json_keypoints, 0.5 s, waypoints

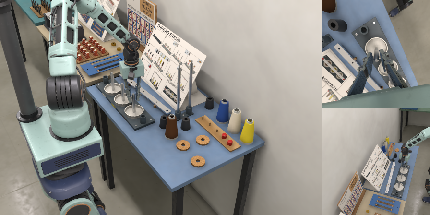R 389 276 107, 0 0 -100, -98 19 0, 24. Base. Camera -187 -1024 1151, 38 69 -62, 87 -49 0
{"arm": {"points": [389.2, 276.4, 226.7, 410.8, 271.8, 106.8, 368.0, 280.2, 106.7]}, "base": [0.0, 0.0, 0.000]}

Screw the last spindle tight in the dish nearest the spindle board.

{"arm": {"points": [388.9, 276.1, 226.6, 403.5, 292.7, 106.7, 375.6, 259.1, 106.6]}, "base": [0.0, -0.1, 0.000]}
